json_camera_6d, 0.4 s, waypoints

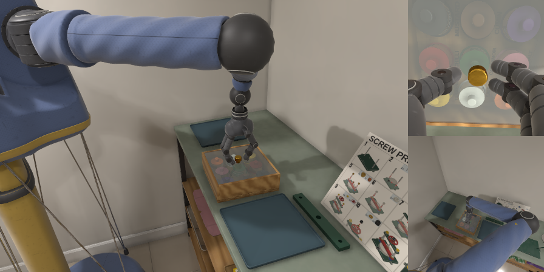R 140 85 1183, 4 88 47, -97 15 -19, 40, tips 0 -32 176, 15 31 178, -15 30 178. Camera 749, -6 -88 -47
{"arm": {"position": [0.140, 0.085, 1.183], "rotation": [0.240, 0.450, -0.860, -0.970, 0.146, -0.194], "gripper": 0.040, "thumb": [0.000, -0.032, 0.176], "index": [0.015, 0.031, 0.178], "middle": [-0.015, 0.030, 0.178]}}

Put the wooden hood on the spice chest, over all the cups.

{"arm": {"position": [0.137, 0.029, 1.153], "rotation": [0.240, 0.450, -0.860, -0.970, 0.146, -0.195], "gripper": 0.040, "thumb": [0.000, -0.033, 0.176], "index": [0.015, 0.031, 0.178], "middle": [-0.015, 0.031, 0.178]}}
